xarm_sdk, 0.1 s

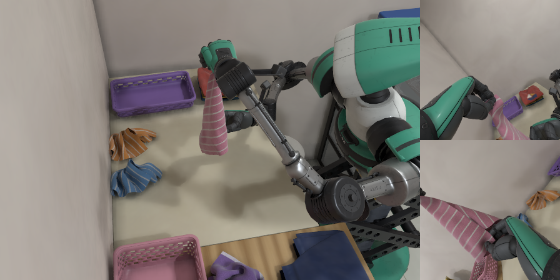R 525 -56 971, 46 87 16, 88 -47 0, 0, tips 16 45 122, 21 57 125, 4 54 124, -12 52 122, -28 54 109. L 533 -57 1194, 1 -58 -82, 0 82 -58, 0, tips 15 -49 120, 22 -54 125, 4 -55 124, -12 -51 122, -28 -53 109. Base. Camera 730 785 1772, -14 -71 -69, -98 19 0
right.set_servo_cartesian([524.5, -56.0, 971.4, 1.4, -80.6, -119.4])
right.set_gripper_position(0)
right.move_thumb(15.9, 45.1, 121.6)
right.move_index(21.4, 57.1, 124.8)
right.move_middle(3.7, 54.3, 124.0)
right.move_ring(-12.4, 52.0, 122.0)
right.move_little(-27.9, 54.2, 109.5)
left.set_servo_cartesian([533.4, -57.0, 1193.5, -144.9, 0.2, -179.8])
left.set_gripper_position(0)
left.move_thumb(15.0, -49.5, 120.0)
left.move_index(22.0, -54.5, 125.1)
left.move_middle(4.3, -54.6, 124.5)
left.move_ring(-12.4, -50.7, 121.8)
left.move_little(-27.9, -52.9, 109.2)
base.move(0.0, 0.0, 0.0)

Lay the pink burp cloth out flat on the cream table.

right.set_servo_cartesian([524.8, -56.9, 971.7, 1.9, -80.8, -118.8])
right.move_thumb(17.3, 58.3, 115.5)
right.move_index(20.5, 46.8, 120.6)
right.move_middle(4.0, 51.3, 122.8)
right.move_ring(-12.5, 52.7, 122.0)
right.move_little(-27.8, 54.9, 109.5)
left.set_servo_cartesian([533.7, -56.5, 1193.3, -144.9, 0.2, -179.8])
left.move_thumb(17.5, -58.6, 115.4)
left.move_index(20.5, -43.7, 120.8)
left.move_middle(4.6, -50.2, 122.4)
left.move_ring(-12.4, -50.6, 121.7)
base.move(-0.1, 0.0, 0.0)
